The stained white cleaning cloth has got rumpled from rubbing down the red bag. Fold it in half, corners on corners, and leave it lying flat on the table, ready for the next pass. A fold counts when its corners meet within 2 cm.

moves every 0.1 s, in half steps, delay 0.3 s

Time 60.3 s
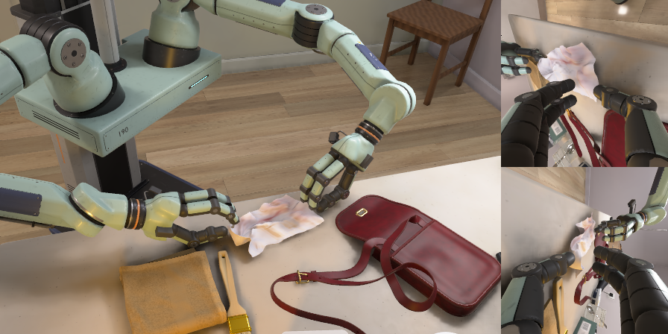C540 R489686425589538526538408506033t500470677i515525678m485525679e343633413 L543688446444570456560571536030t500527676i515475678m485475678e545632557

R502476500497504528500t500512501e558372495 L502478500513492488500
R502474500498504532500t500511501e569364502 L500476500513492486500
R504474500498506534500t500506500e572378510 L500478500514490484500
R508474499496508539500e580382517 L498476496516488484500
R512474501495508541500e595384523 L491474495518488484500
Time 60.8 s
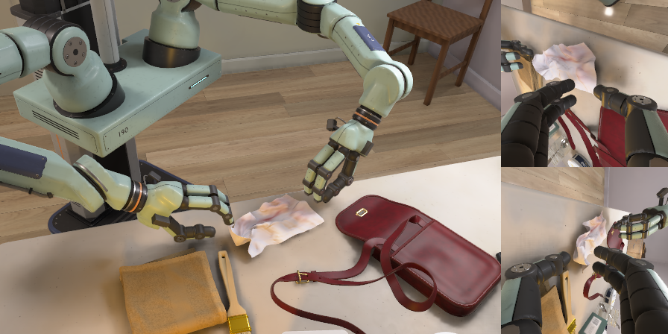C540 R487683423578558522558419505036t500467677i515525678m485526679e352605411 L545683448455580460565560547030t500527676i515475678m485474678e546621559

R518474500493510545500e604396528 L487474493520486482500
R522476501493514547500e603424524 L487476489522484479500
R526480501493516545500e598456513 L482478486522482479500
R526482501493516545500e595482503 L480478486522482479500
R528484501493516545500e597498499 L481480488522484479500
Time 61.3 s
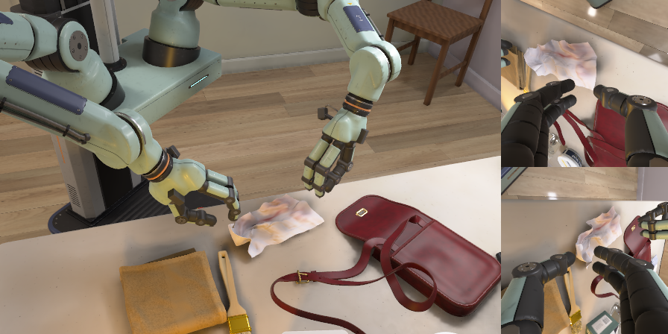C540 R489677423555582515583444503031t500473677i515525678m485526679e374575415 L544677447472591469566542562030t500527676i515475678m485474678e543608555

R528484503493516541500e601498507 L483480488522484481500
R527486503494514539500 L485482488520484484500
R521488504496512533500 L487486489517486486500
R516492502495510525500 L489488491513490488500
R508496501496504515500
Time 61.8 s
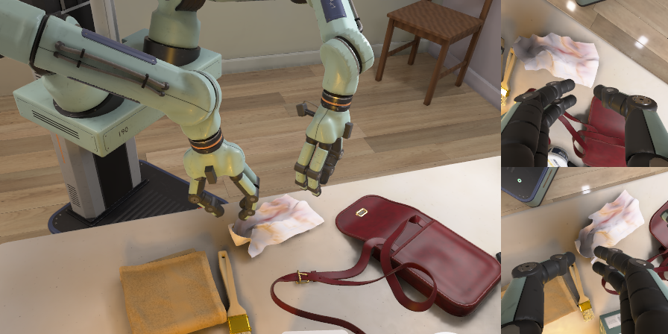C540 R495672423520598505598480491031t500473677i515525678m485526679e399569417 L540671444493599484561517578030t500527676i515475678m485474678e533596543

L498496498502498496500
R500502502500500502500
hold
hold
hold
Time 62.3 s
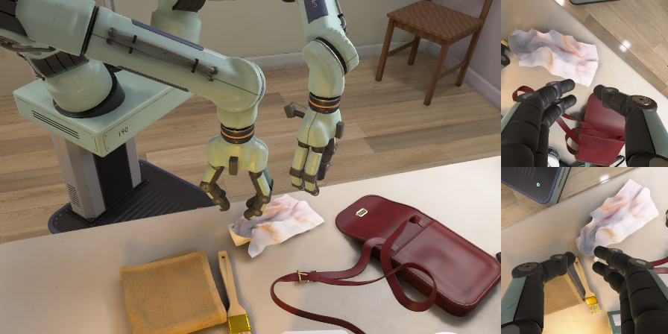C540 R498670424502600501599498485031t500473677i515525678m485526679e413569420 L538669443502600493555505583030t500527676i515475678m485474678e526592535

hold
L498500502
hold
L500500502
hold
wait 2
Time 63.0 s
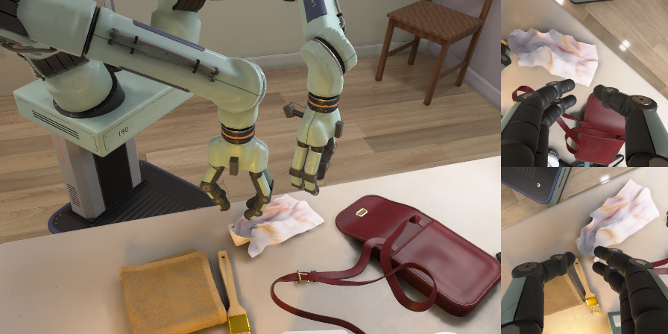C540 R498671424502600501599499485031t500473677i515525678m485526679e413569420 L538669443502600493555505583030t500527676i515475678m485474678e526592536

R500500498500504498500t500498500i500502500m500502500 L498504502500490502500t500502500i500498500m500498500
R500500498500508498500 L498508502500478502500
R500502498502512498500 L496512502500466502500
R500502500502516498500 L496516502500458502500e504508502
R500504498502518498500 L494518505500452502500e506510501
R500504498502518498500 L494520505500448502500e506512501
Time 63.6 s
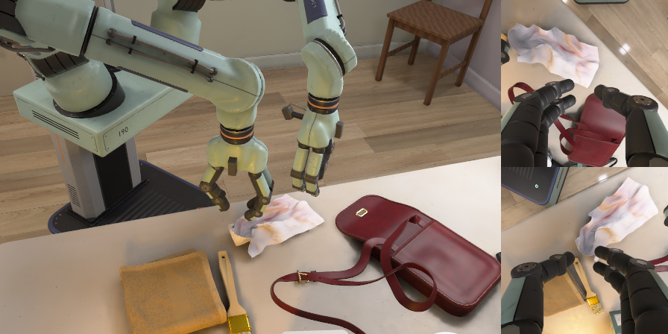C540 R498671423503600501598498482033t500471677i515526678m485527679e413569420 L538670443502600493549505587032t500528676i515473678m485473678e527592536

R500504498502518498500 L494520505500446502500
R500502496502520498500 L494520505500446502500
R500502496502520498500 L494518505500446502500
R500504498502518498500 L494518505500448502500
R500504498502518496500 L494518503498448502500
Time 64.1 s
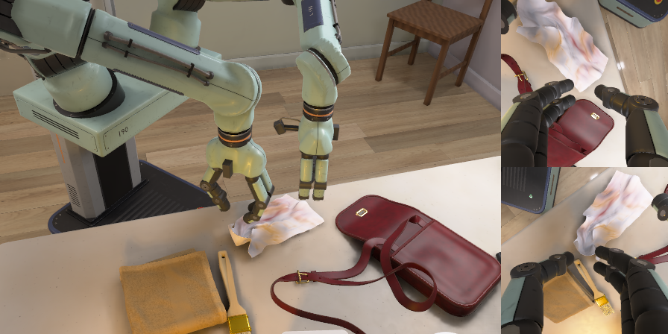C540 R498672423505600502594496466034t500471677i515527679m485527679e412569420 L537675444503600495502505600034t500529676i515473678m485473678e528594536

R500502498502518496500 L494518505498448502500e506510499
R500502498502518498500 L496518504500446502500e506516503
R500504500502520498500e493506495 L496520504500448504500e504514500
R500504498502520498500 L496520504500450504500e502508500
R500504498502518498500 L494520505500456502500e504510500
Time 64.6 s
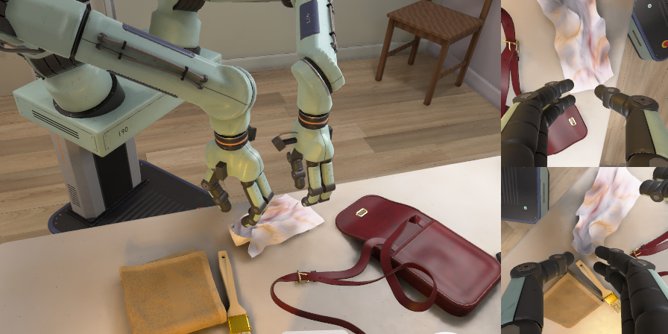C540 R498672422508600503586494450034t500471677i515527679m485527679e410569420 L535680445503600496456505590034t500529676i515473678m485473678e528595536

R502504498504520498500 L494522503500466500500
R500506498504522498500 L498526502500478500500
R500506496504522498500 L500526500500488500500
R502504496502520498500 L500524500
R502504496502520498500 L500526500
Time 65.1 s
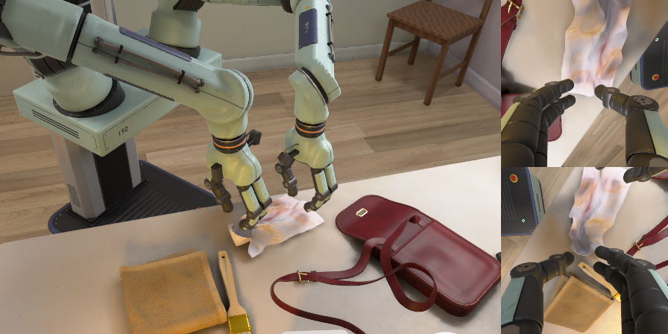C540 R498673422510599503577494437034t500471677i515527679m485527679e409570419 L534685446503600497427504568034t500529676i515473678m485473678e529599536

R500504496504520498500 L500526502
R500504498504516498500 L500520500
R500504498502512498500 L500514500
R500502500
R500500500500502500500
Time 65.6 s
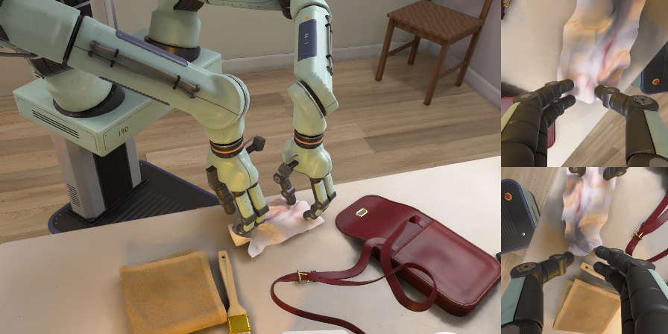C540 R498675421513599504562495422034t500471677i515527679m485527679e408570418 L534692446503600498423504564034t500529676i515473678m485473678e530602535

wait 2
Lt500497500i500503500m500504500
Lt500496500i500504500m500505500
Lt500496500i500504500m500505500
Lt500496500i500504500m500505500
Lt500496500i500504500m500505500
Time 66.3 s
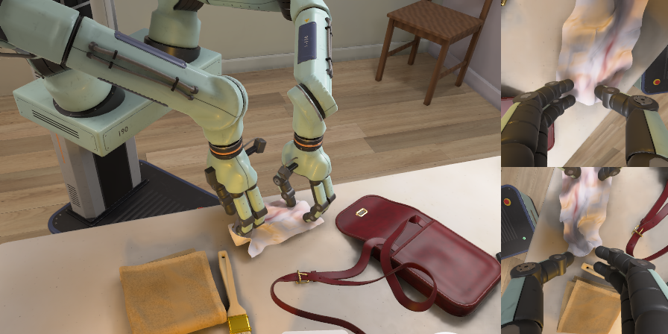C540 R498675421513599504559495420034t500471677i515527679m485527679e408570418 L534693446503600497423504564033t500528676i515473678m485473678e530603535

Lt500496500i500504500m500505500
Lt500496500i500504500m500505500
Lt500496500i500504500m500505500
Lt500496500i500504500m500505500
Lt500496500i500504500m500505500
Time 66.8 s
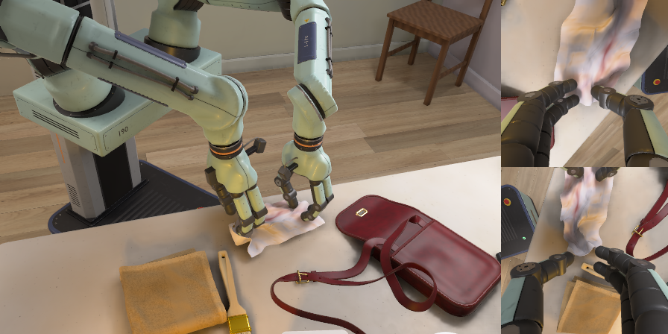C540 R498675421513599504559495420034t500471677i515527679m485527679e408570418 L534693446503600497423504564019t500522676i515479678m485481678e530603535

Lt500496501i500504501m500505500
Lt500496501i500504501m500505500
Lt500496500i500505500m500506500
Lt500495500i500506500m500506500
Lt500495500i500506500m500506500
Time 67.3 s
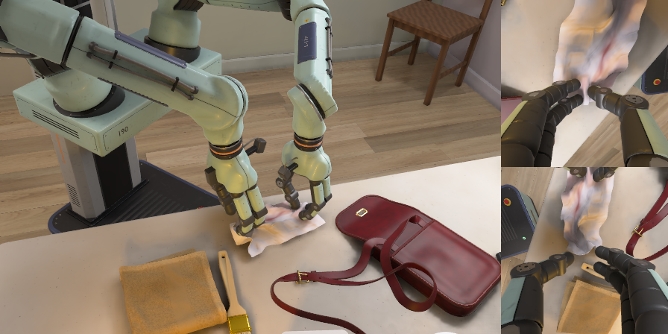C540 R498675421513599504559495420034t500471677i515527679m485527679e408570418 L534693446503600497423504564007t500516676i515485678m485488678e530603535

Lt500495500i500506500m500505500
Lt500495500i500506500
Lt500494499i500506499
Lt500491496i500507497m500509496
Lt500482491i500514493m500516492
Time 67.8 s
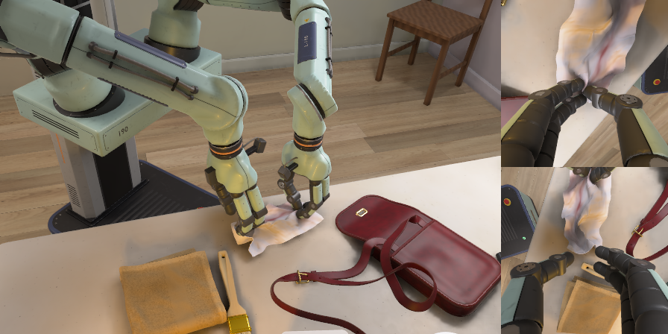C540 R498675421513599504559495420034t500471677i515527679m485527679e408570418 L534693446503600497423504564000t500511677i515492679m485493679e530603535

Lt500476487i500519490m500521489
Lm500520490
hold
hold
hold
hold
